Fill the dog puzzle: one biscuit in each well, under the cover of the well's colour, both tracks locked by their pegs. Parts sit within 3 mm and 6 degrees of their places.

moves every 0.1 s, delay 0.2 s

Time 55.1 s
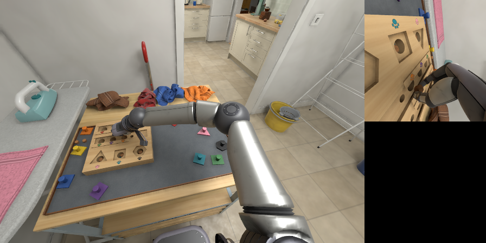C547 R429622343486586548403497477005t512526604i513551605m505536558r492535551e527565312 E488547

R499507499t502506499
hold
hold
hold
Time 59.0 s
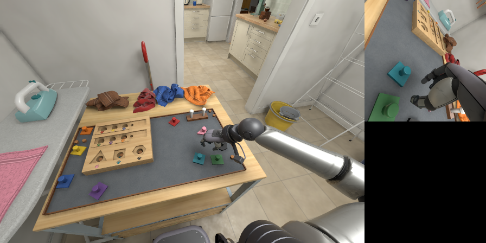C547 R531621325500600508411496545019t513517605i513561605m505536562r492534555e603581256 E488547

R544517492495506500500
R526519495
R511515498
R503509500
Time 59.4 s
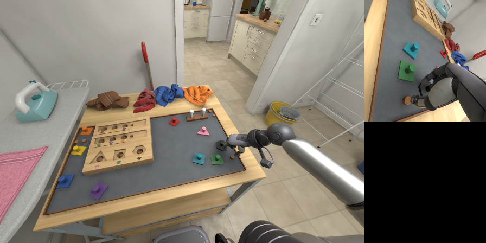C547 R551625321499600501415499553019t513517605i513561605m505536562r492534555e603587244 E488547

hold
R499501500
hold
hold
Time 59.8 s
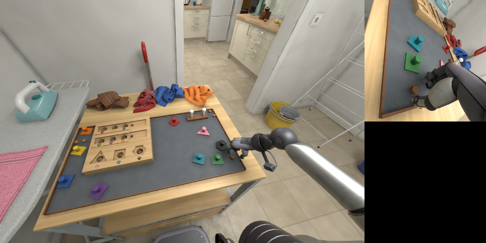C547 R552629321500600500416500554019t513517605i513561605m505536562r492534555e604587243 E488547

hold
hold
R498499501
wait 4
R499505501501501501500t500506500i500495500
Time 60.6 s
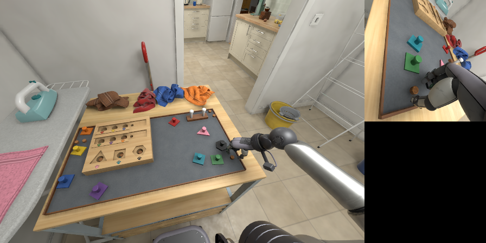C547 R552628321500600500416500554019t513517605i513561605m505536562r492534555e604587244 E488547

R498510501502501502500
R498513501t500506500i500495500
R499511500t500505500i500495500
R499507500500500501500t500505500i500495500
Rt500505500i500495500
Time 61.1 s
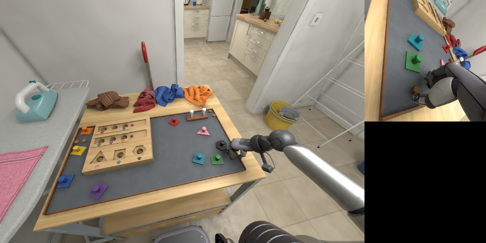C547 R552631322498600502416497555010t513523605i513556605m505536562r492534555e603587243 E488547

Rt499506500i500494500
Rt500504499i500496499
Rt500505498i500495498m500500498r500500498
Ri501496498m500500497
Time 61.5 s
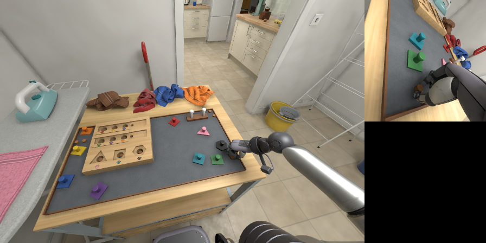C547 R552633322497600502416497555005t512526605i513552606m505536562r492534555e604587243 E488547

Rr500500497
Rm500500497
R499494500
R498485500501499499500
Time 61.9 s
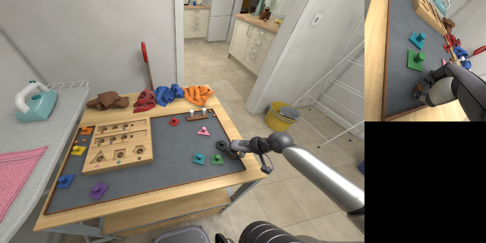C547 R552633322497600502416497555005t513526605i513552605m505536560r492534553e603587243 E488547

R489472501502497499500t501504499r500501499
R474461503503495499500
R453462506504493499500
R434474509506490499500
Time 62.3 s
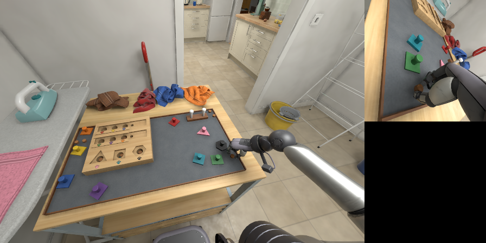C547 R550627322498600503415496553005t513526605i513552605m505537558r492534551e604586244 E488547

R422488511507489499500
R416496511508487499500
R414499511509486499500
R413500510509485499500
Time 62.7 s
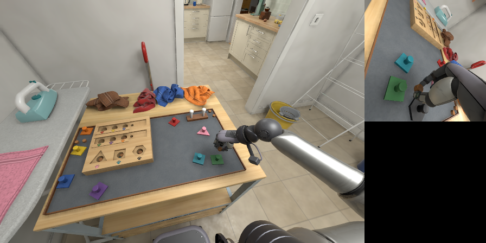C547 R530619325499600509410495543005t513526605i513552605m505537558r492535551e602577262 E488547

R413501510510485499500
R413501510510484499500e444471570
R413501510510484499500e437477564
R413500510510483499500e432483557
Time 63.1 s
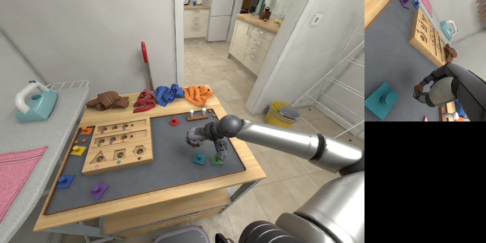C547 R498619329498598520403493525005t513526605i513552605m505537558r492535551e588565286 E488547

R413500510511484499500e427487549
R413500511511484499500e424492541
R413500511510484499500e422496533
R413499511510485499500e420501526
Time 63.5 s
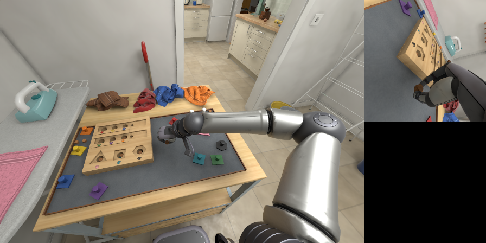C547 R474619333496596529401493508005t513526605i513552605m505537558r492535551e565560304 E488547

R413499511509486499500e421504518
R414500511509487499500e420509511
R417500511508488499500e423514504
R422502510507490500500e427519498
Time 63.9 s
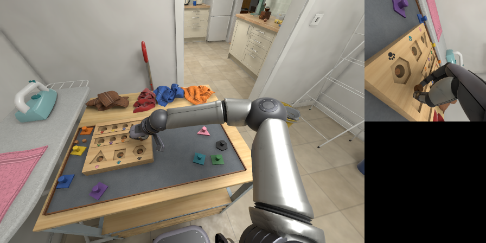C547 R445619337492592538401495490005t513526605i513552605m505537558r492535551e539560311 E488547

R435506509506492500500e438522494
R453512507e454522493
R472516505503497500500
R487516503
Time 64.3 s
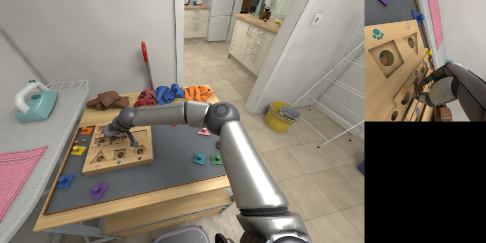C547 R421620340488590543402497479005t513526605i513552605m505537558r492535551e517567310 E488547

R495512501
R499507500
hold
hold
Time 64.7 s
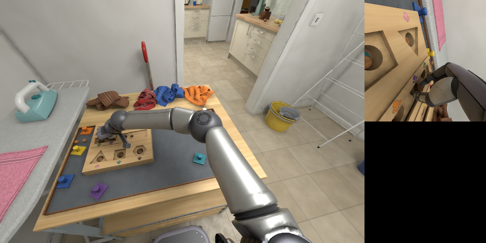C547 R415625341487589544403498477005t513526605i513552605m505537558r492535551e513570309 E488547

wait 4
R501499499
hold
hold
hold
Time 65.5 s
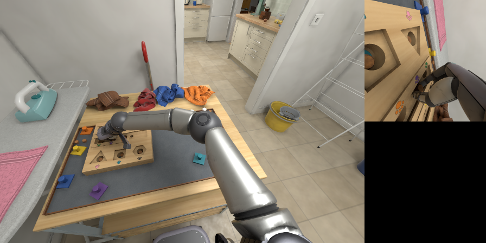C547 R416626341487589544403498477005t513526605i513552605m505537558r492535551e513570310 E488547

Rt500503499i500497499
Rt500501500i500499500
Rt500499500i500501500
Rt500498500i500502500
Rt500497500i500503500
Rt500496500i500505500
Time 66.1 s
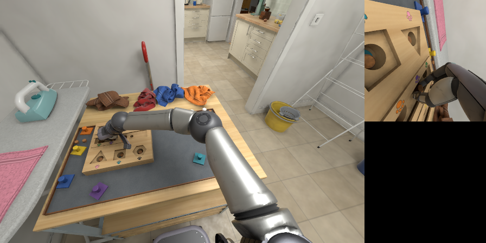C547 R416626341487589544403498477008t513524605i513554605m505537558r492535551e513570310 E488547

Rt500493500i500507500m500500502r500500502
Rr500499503
Rr500499503
Rt500499500m500500503r500500502
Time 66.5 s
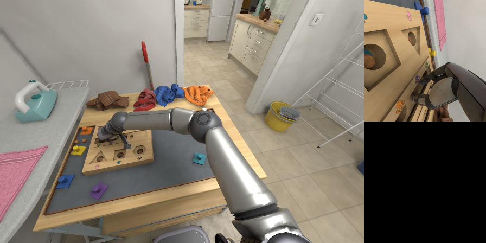C547 R416626341487589544403498477017t513519605i513560605m505536559r492534553e513570310 E488547

hold
R500498499r500500501
R500495499
R500486499
R503477500500502501500
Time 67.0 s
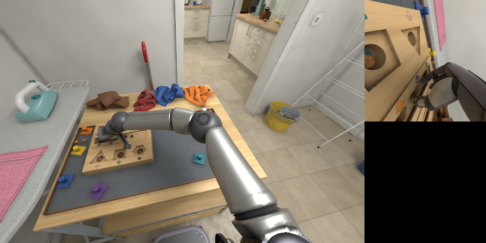C547 R416625341487589544403498477019t513518605i513561605m505536562r492534555e513570310 E488547

R517468505499506501500
R534465511497511502500e534476505
R554472519495516503500e550477506
R568484524494519504500e560483505
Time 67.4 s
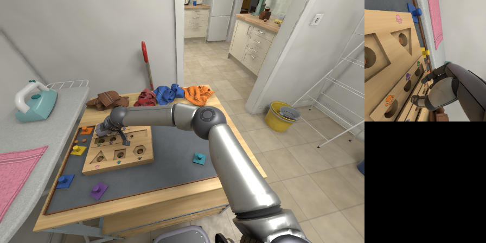C547 R420617343489589544402496482019t513518605i513561605m505536562r492534555e518564310 E488547

R576494527493523504500e563485501
R578498528493525504500e562489497
R578499528492528504500e559492493
R578499528492529505500e556495490
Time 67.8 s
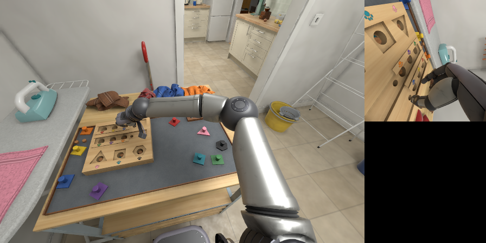C547 R447613352495592539401491511019t513518605i513561605m505536562r492534555e538558311 E488547

R578499528491531505500e554498487
R578499528491532505500e550500485
R578499528491533505500e546503484
R577499528491533505500e542504483
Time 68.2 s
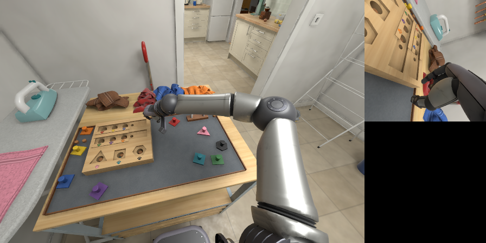C547 R470613361501595531410488541019t513518605i513561605m505536562r492534555e556557307 E488547

R578499529491532505500e538504482
R578499529491532505500e533506483
R578499529491531505500
R578499528491531505500
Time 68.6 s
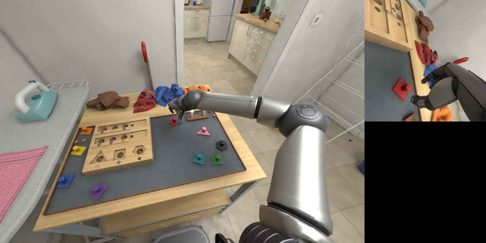C547 R496613370504598519432489572019t513518605i513561605m505536562r492534555e570559301 E488547

R578498528492529505500
R578500528492527504500
R576506527493525504500e512509493
R570515525494522503500e508513497
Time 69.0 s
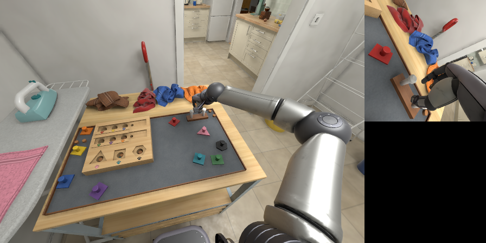C547 R522613379503600508461494592019t513518605i513561605m505536562r492534555e577560297 E488547

R553529519495518502500
R533537512497514502500
R516537505498509501500
R506528502
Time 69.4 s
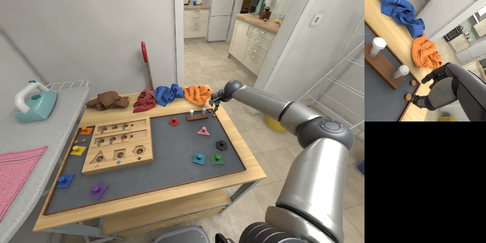C547 R542621386500600501483499598019t513518605i513561605m505536562r492534555e578565296 E488547

R501516500500502500500
hold
hold
hold
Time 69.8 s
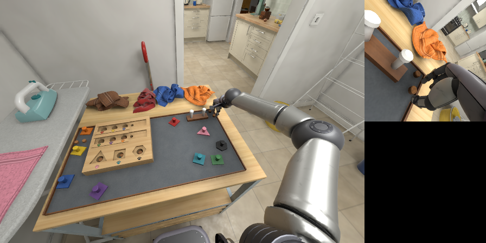C547 R544628387500600500487500599019t513518605i513561605m505536562r492534555e578567297 E488547

hold
hold
hold
R498498499
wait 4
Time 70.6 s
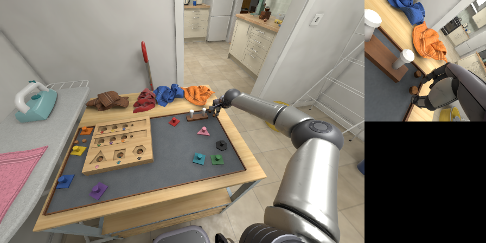C547 R543628387500600500487500599019t513518605i513561605m505536562r492534555e578567297 E488547

R499504499502501500500t500506500i499495500
R499509499503501500500
R499512499t500506500i500495500
R499511499502500500500t500505500i500494500
Rt500504500i501494500
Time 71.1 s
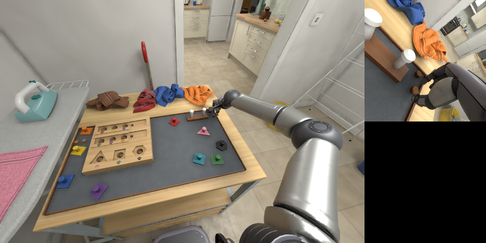C547 R543630387500600502488498599012t513522605i512557606m505536562r492534555e578567297 E488547

R499503499t500505500i501494500
Rt500503500
Rt500505498i500495498m500500499
Rm500500498r500500498
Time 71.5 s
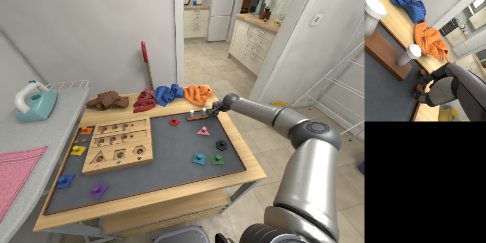C547 R543632387500600503488497599006t513526605i513553606m505536562r492534555e578568297 E488547

Rm500500497
Rr500500497
Rm500500498
R499494499
R499485499500498500500
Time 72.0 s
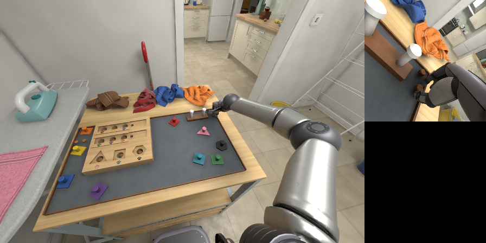C547 R543633387500600503488497599005t513526604i513552605m505537559r492534552e578568298 E488547

R496468498501496499500t501504499m500500499r500501499
R490449497502492498500e506487492
R475443493504487497500
R456450489505483496500
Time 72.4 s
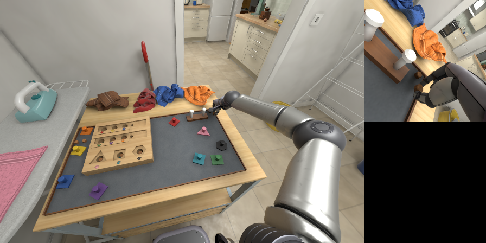C547 R541622387501600505482496598006t513526604i513552605m505537558r492535551e579565296 E488547

R437466485505480495500
R424482483506478494500
R418493482506476494500e476492515
R417498481507474494500e473496517
